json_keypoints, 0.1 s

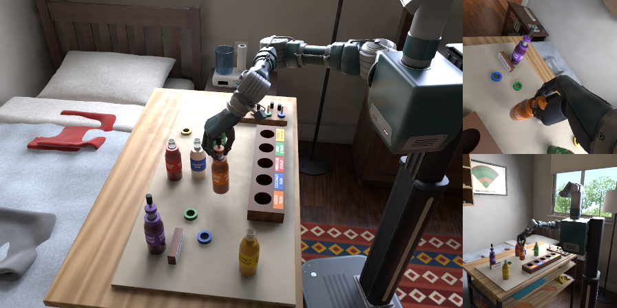R 539 -59 202, -2 -1 -100, 98 19 -2, 14, tips 15 32 124, 23 61 125, 6 62 125, -10 42 56, -22 41 51. Base. Camera 630 845 934, -11 -77 -63, -99 13 2
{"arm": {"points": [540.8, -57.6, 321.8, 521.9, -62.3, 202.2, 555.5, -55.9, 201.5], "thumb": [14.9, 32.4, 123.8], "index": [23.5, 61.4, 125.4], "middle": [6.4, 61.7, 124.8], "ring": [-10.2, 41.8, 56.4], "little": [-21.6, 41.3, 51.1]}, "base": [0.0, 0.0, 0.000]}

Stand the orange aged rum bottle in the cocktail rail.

{"arm": {"points": [522.2, -46.4, 330.4, 509.6, -52.4, 210.7, 528.5, -45.4, 210.1], "thumb": [17.9, 53.4, 116.8], "index": [21.5, 49.4, 121.4], "middle": [5.4, 52.7, 120.8], "ring": [-10.2, 42.6, 55.6], "little": [-21.6, 42.3, 51.1]}, "base": [0.2, 0.0, 0.000]}
